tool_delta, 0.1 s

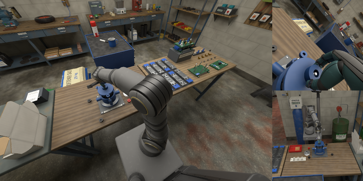R -227 487 432, 1 100 -1, -41 1 91, 33, tips 13 14 104, 20 59 105, 6 60 105. Base. Camera 660, 0 78 63, 100 0 0

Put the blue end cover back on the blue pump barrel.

R500500516500500500485t504538486i498481494m499482493 B500500500
